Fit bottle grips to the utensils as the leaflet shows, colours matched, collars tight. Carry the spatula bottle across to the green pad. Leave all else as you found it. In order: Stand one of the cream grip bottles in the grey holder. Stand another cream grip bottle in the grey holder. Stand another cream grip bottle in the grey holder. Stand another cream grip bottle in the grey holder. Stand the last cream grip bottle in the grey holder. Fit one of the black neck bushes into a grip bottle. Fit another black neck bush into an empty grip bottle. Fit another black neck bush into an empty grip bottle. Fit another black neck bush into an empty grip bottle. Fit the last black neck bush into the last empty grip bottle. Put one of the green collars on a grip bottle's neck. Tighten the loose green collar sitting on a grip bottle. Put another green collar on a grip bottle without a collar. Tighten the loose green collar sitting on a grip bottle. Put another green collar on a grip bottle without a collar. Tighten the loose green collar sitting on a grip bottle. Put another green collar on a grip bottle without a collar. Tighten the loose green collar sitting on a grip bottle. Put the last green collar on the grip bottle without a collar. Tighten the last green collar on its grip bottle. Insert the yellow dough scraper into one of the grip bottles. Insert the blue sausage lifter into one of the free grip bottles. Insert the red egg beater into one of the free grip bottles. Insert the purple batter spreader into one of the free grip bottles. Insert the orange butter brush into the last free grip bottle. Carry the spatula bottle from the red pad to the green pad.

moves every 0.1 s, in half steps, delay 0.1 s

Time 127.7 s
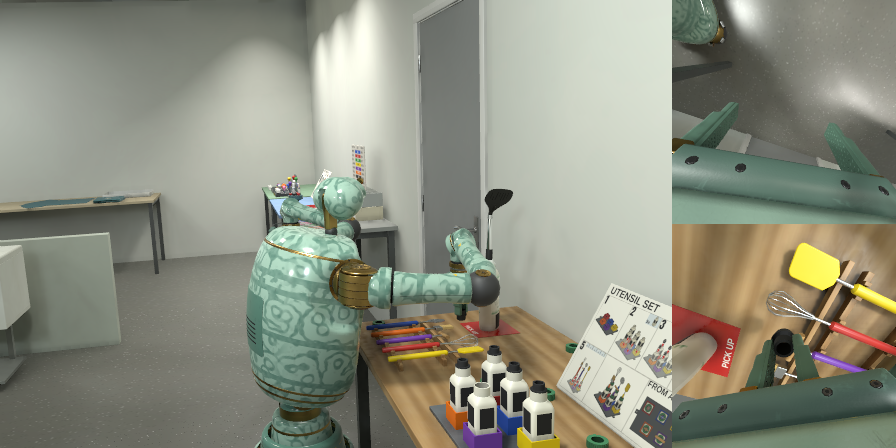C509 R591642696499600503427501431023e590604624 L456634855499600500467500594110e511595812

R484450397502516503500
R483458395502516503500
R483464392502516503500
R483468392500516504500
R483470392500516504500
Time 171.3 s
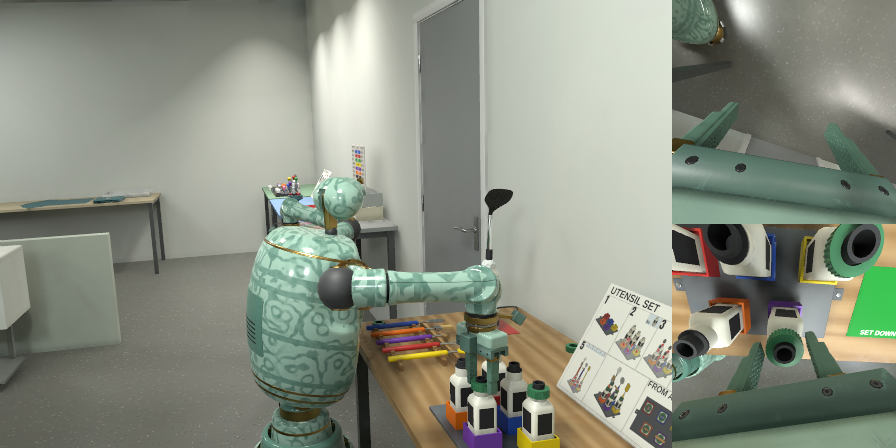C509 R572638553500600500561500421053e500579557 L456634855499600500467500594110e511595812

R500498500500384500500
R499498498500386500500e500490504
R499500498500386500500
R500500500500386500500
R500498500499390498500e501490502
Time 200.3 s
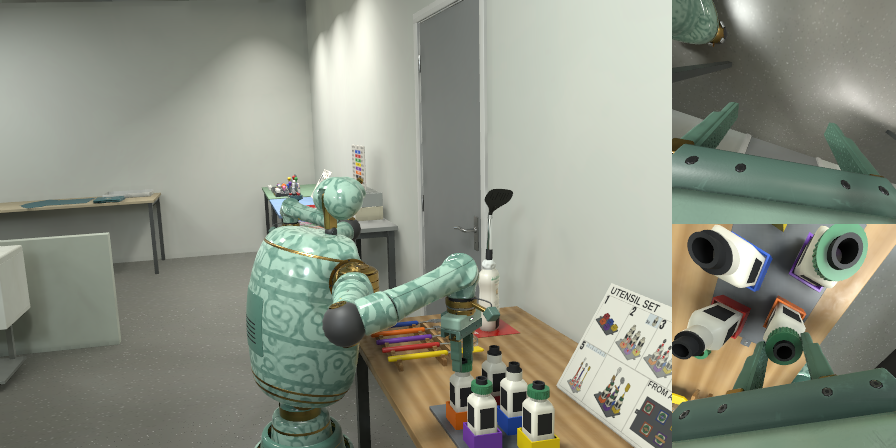C509 R567637579500600499422500437042e502601554 L456634855499600500467500594110e511595812

R498504501502616499500
R498504501502616499500
R501506502502616499500e503514501
R501506502503616501500e500506500
R500506500503616501500e498498501
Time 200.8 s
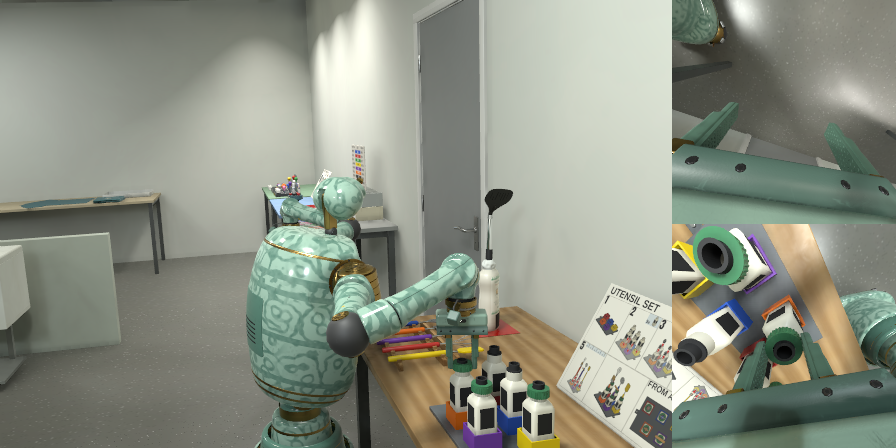C509 R567637579500600500407500536042e503605554 L456634855499600500467500594110e511595812

R500506500502614499500
R500506500502616499500e498506501
R500506500503616501500
R500506500503608501500
R500504500501574502500e509524500
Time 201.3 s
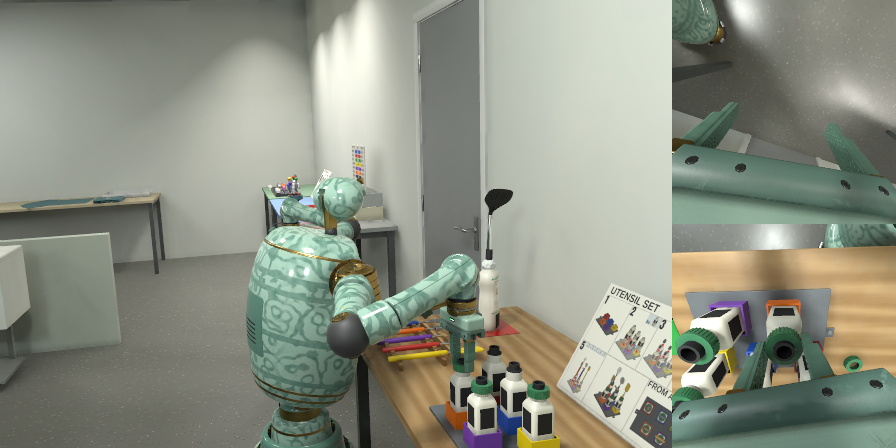C509 R567637579500600500488500599042e503606554 L456634855499600500467500594110e511595812

R498504501501536502511
R498504501500514500500
hold
R500500500
R499500498502492499500
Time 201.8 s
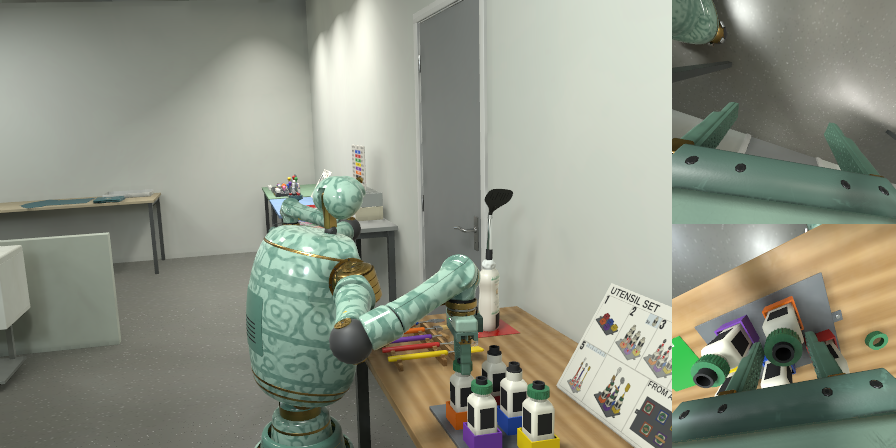C509 R567638579500600499498501600053e504609554 L456634855499600500467500594110e511595812

R499500498502454499500
R500498500500412500500
R500498500498390501500
R500500500498384501500e493474499
R498500501500386500500
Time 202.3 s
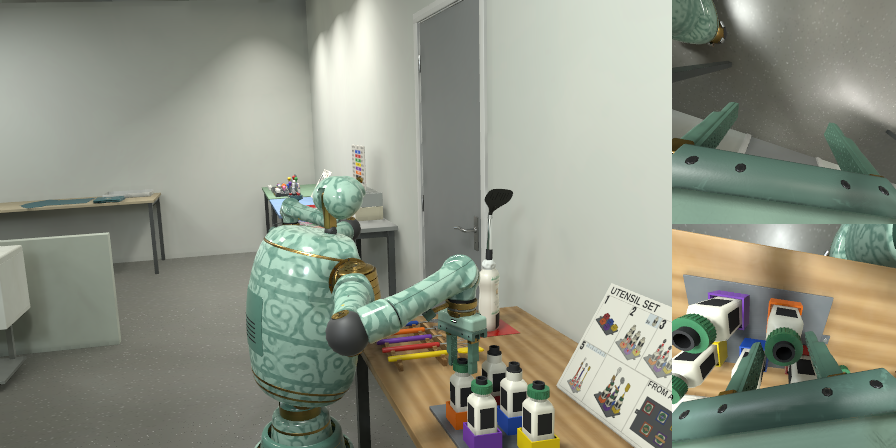C509 R567638579500600500431500572053e502603554 L456634855499600500467500594110e511595812

R500500500499386498500
R500498500499384498500e489474501
R497498499500386500500
R499500498500386500500e492478502
R500500500499386498500
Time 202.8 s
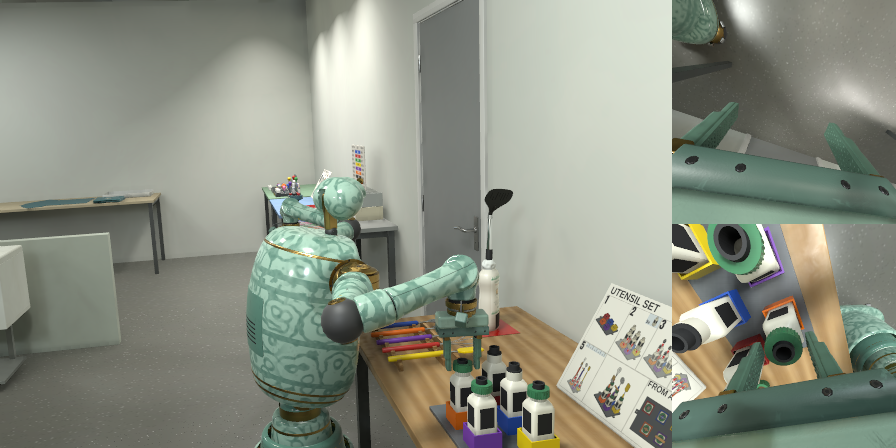C509 R567638579500600500403500477053e500596554 L456634855499600500467500594110e511595812

R500500500499386498500e495478503
R498500501498386501500
R499500498498388501500e497478502
R499498498500386500500
R499498498499386498500e493482504
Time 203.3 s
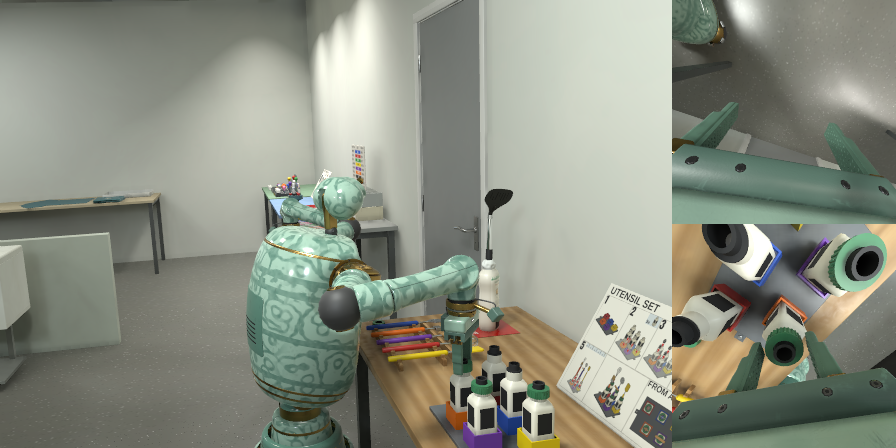C509 R567638579500600500481500402053e499590555 L456634855499600500467500594110e511595812

R500500500499386498500
R501500502500386500500
R500500500500384500500e498478505
R499498498500386500500
R497498499500386500500e496486505
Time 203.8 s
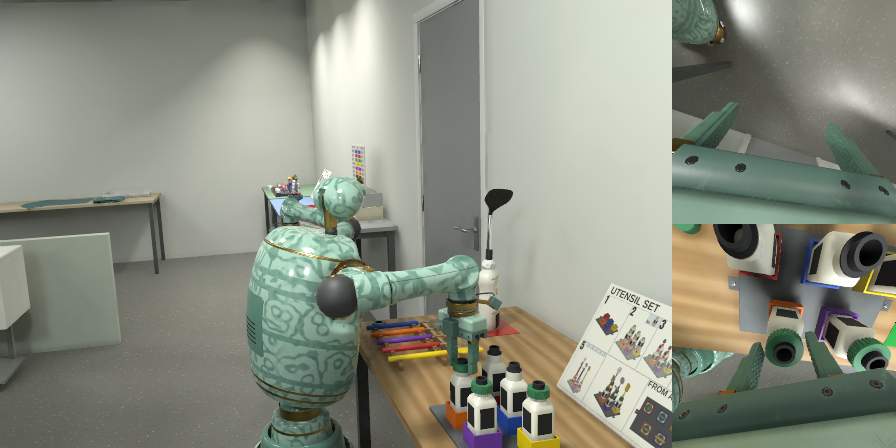C509 R567638579500600500575500434053e498584556 L456634855499600500467500594110e511595812

R498500501500386500500
R500500500499386498500
R499498498499386498500e497484504
R499498498500384500500
R500500500500384500500e502486503
